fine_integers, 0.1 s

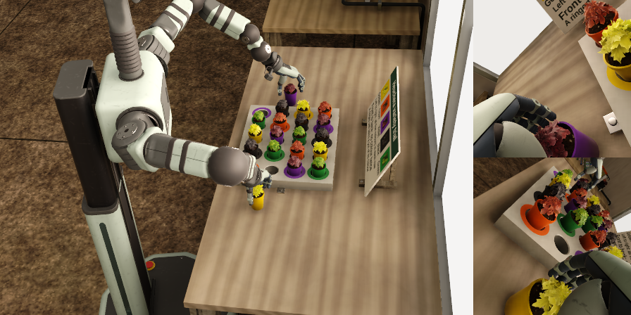R 363 -87 57, 0 0 -100, 45 89 0, 66, tips 12 0 104, 18 79 105, 3 78 105, -11 79 102. L 517 422 58, 0 0 -100, -98 -19 0, 65, tips 12 -1 105, 17 -78 106, 3 -79 105, -11 -79 102. Base. Camera 356 -1461 1370, -2 76 -65, 100 -4 -8
36296,-8717,5703,7304,30540,-62,6595,1224,-21,10438,1767,7850,10528,298,7817,10528,-1080,7902,10243,51652,42245,5803,24222,-19973,28,6511,1245,-61,10454,1744,-7795,10570,285,-7871,10525,-1068,-7867,10207,0,0,0

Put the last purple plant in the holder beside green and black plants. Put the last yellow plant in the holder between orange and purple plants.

36177,-8701,4958,7296,30520,-45,6586,1233,-29,10439,1763,7869,10526,302,7836,10529,-1076,7921,10242,51547,42265,5091,24280,-20017,47,6594,1250,-60,10454,1739,-7817,10567,290,-7894,10525,-1063,-7889,10205,5,5,-1
